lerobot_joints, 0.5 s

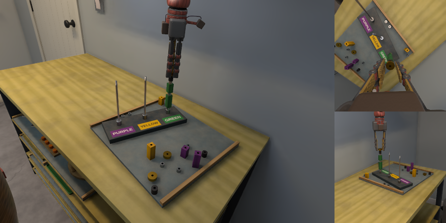R joints 17 38 19 63 0 60 -143, 732 -216 222, 0 0 -100, 82 58 0, 33. Torso joints 323. Base. Camera 107 -547 496, 74 40 -54, 51 -85 8
{"j1.pos": 17.2, "j2.pos": 38.1, "j3.pos": 19.3, "j4.pos": 62.5, "j5.pos": 0.1, "j6.pos": 59.9, "j7.pos": -142.6, "grip.pos": 25, "t1.pos": 322.7, "forward.pos": 0.0, "left.pos": 0.0, "turn_left.pos": 0.0}

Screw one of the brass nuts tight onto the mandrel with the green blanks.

{"j1.pos": 17.1, "j2.pos": 38.1, "j3.pos": 19.4, "j4.pos": 62.5, "j5.pos": -0.2, "j6.pos": 60.0, "j7.pos": -169.1, "grip.pos": 18, "t1.pos": 322.7, "forward.pos": 0.1, "left.pos": 0.0, "turn_left.pos": 0.0}
